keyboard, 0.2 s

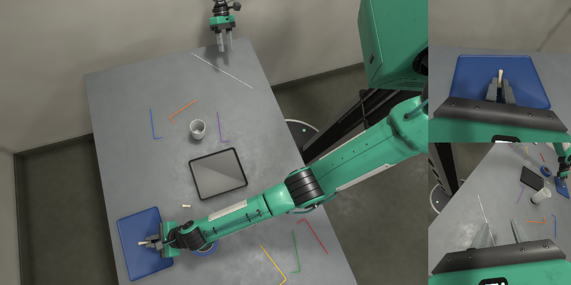R 73 891 747, 17 68 -71, -64 -47 -60, 50. L -201 1004 -12, -78 62 -10, -13 0 99, 11. Base. Camera 1029, 3 94 34, 100 -3 0

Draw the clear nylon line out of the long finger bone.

L> f3 x4
